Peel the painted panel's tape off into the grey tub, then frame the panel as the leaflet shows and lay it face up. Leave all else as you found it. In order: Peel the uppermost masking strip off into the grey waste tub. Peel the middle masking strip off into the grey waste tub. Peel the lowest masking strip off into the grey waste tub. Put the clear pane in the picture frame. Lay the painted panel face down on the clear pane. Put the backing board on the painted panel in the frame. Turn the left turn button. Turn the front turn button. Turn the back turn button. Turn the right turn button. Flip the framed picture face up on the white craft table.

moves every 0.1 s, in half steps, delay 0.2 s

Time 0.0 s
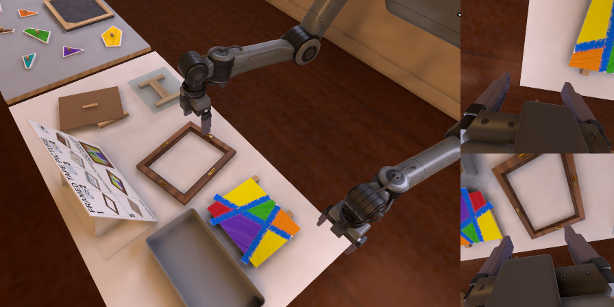C554 R485683415500600500439500579094e565634456 L588707330500600500439500579094e668643372

hold
B502501495
B505504481
B510507464
B515509449
B518510440
B519511438
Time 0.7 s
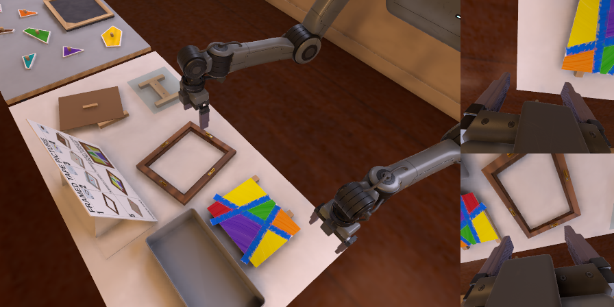C554 R484683422500600500443500582094e566635458 L582707330500600500443500582094e664643369

B518510442
B514509452
B510506467
B504503485
hold
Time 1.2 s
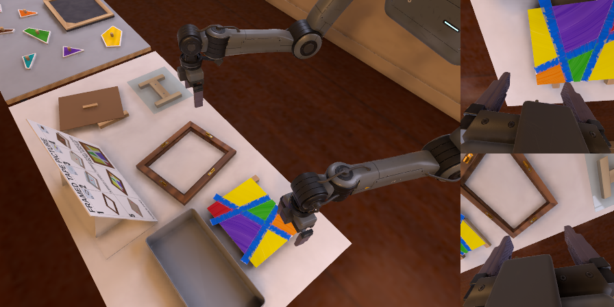C554 R480682448500600500464500593094e569635464 L555706337500600500464500593094e645643356

hold
hold
hold
hold
hold
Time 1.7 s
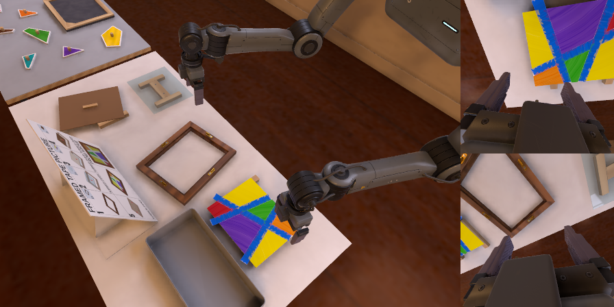C554 R481683450500600500465500594094e570635465 L554707338500600500465500594094e643643355

hold
Re500506500 Le500506500
Re498512500 Le502514498
hold
hold
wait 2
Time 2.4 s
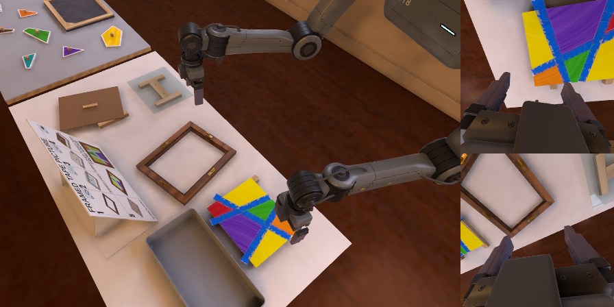C554 R481683450500600500465500594094e570636465 L554707338500600500465500594094e643645355

hold
L496500499500502502500
L486500500498508504500
L472502500495516507500
L458502501490526513500
L447500503488534519500e488502484
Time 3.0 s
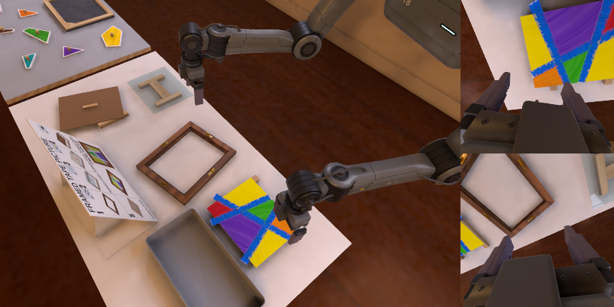C554 R481683450500600500465500594094e570636465 L552707338498600499469501595094e643645354

L435500506485542522500e484502482
L424498512481550524500e481498477
L415496515478558527500
L411496521476564529500
L410494529472570531500e472490464
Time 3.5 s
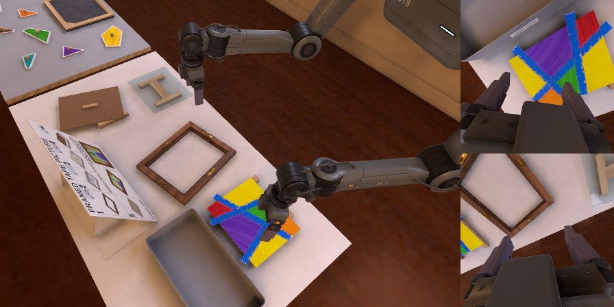C554 R481683450500600500465500594094e570637465 L534707340476597489507513599094e638645349

L411494535468576532500e472488464
L418494542466582532500e473486460
L428496545464584532500e471484456
L439500549461586533500e472482454
L455506549461586533500
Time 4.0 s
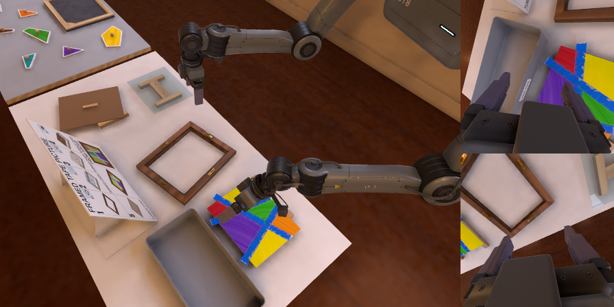C554 R481683450500600500465500594094e570637465 L513705348446583491556544570094e630641339

L474512543460586531500
L492516533460586531500
L507520523462584531500
L521524509466580530500
L533524494468574528500
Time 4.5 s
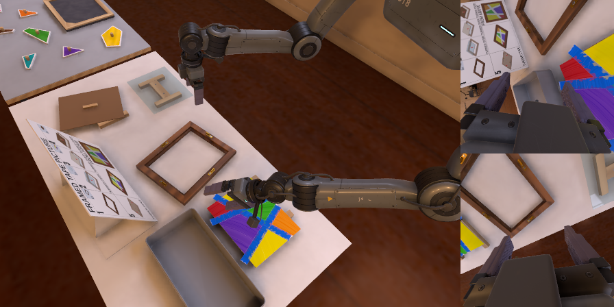C554 R481683450500600500465500594094e570637465 L502707359425564517564577492094e623635327

L545522482470570526500
L552520469473566525500
L556516455477560523500
L557512447481554520500
L556506443486548518500
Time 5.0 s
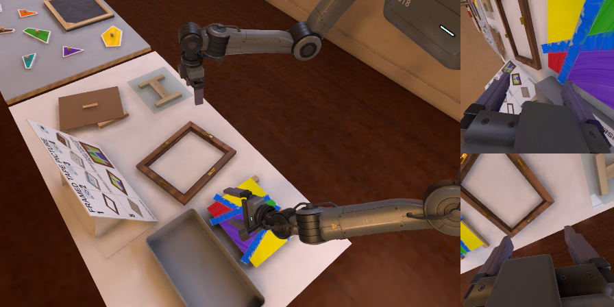C554 R481683450500600500465500594094e570637465 L512714357433555550516576438094e618627315

L552500440488542517500
L550494442490536515500
L545492445492530513500
L538490453494524511500
L532490458497520510500
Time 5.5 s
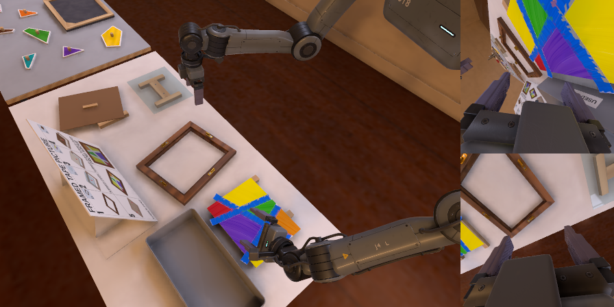C554 R481683450500600500465500594094e570637465 L528714340451553569470565430094e615619305

L524492467499514506500
L515494478499510504500
L507496489
hold
hold
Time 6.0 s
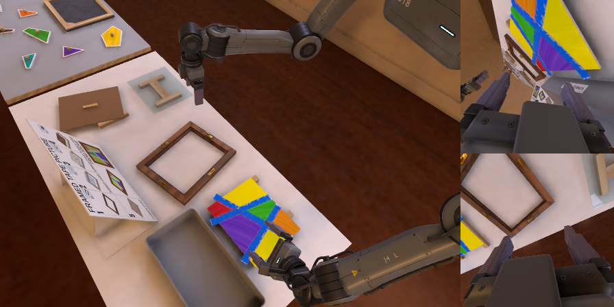C554 R481683450500600500465500594094e570637465 L535712330457551574456560433094e614615302

hold
hold
R511510477498496504494 L500504502500500500494
R522520452495490505482 L500506502500500500487
R538532428493484509500 L502508502
R544538413490480513470 L500506500500500500481
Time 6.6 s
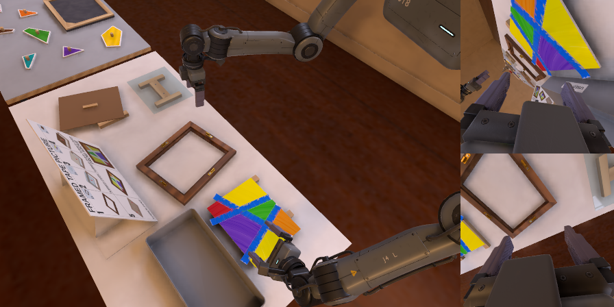C554 R482684447498600499463501593094e571637465 L535712331458551575456560434094e614615302

R549542403488478513500 L500506502
R549542402488478513473 L499506504500500500493
R549542402488478515500 L498506504
R549542402488478515487 L498508502498500500494
R549542400488478513500 L500508502
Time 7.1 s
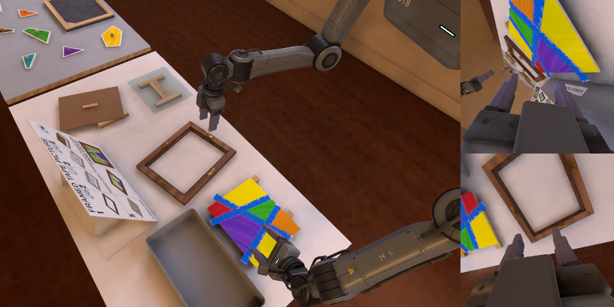C554 R495695422488599488445504584053e585642458 L535714331458551575456561434068e613616304

R549540400488478513489 L498506502500500500494
R549540402486478512500 L498506502
R551542404486478512488 L500506502500500500495
R551540402488478515500 L500506502
R551540400488478515483 L500506502500500500494
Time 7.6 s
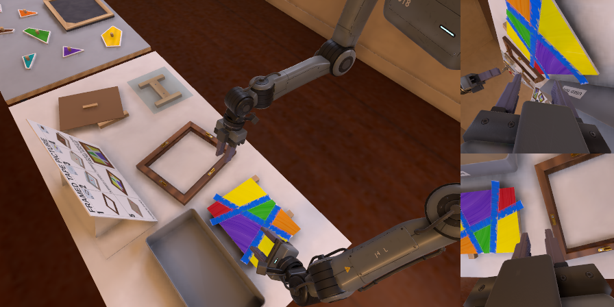C554 R508706394480594473428504570022e596643455 L535716332458551575456560434051e611617306

R549540402488478515500 L499506504
R547542405488478513500 L498506502500500500494
R536550428491484509500e482494484 L498506500
R524560455495490505500e467492492 L500504502500500500495
R508560483498496504500e467492492 L499504504
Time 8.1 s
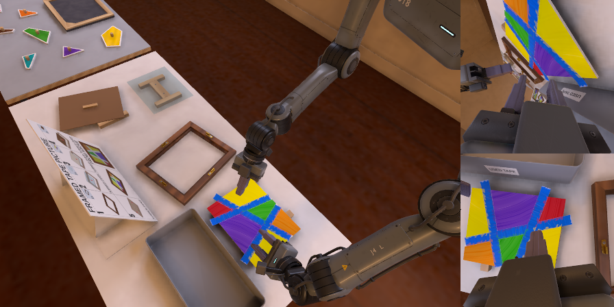C554 R521717370476588460416501554000e598643450 L534718332458551575456560434039e610618309

R500550498 L498506504
R500528502
hold
hold
hold
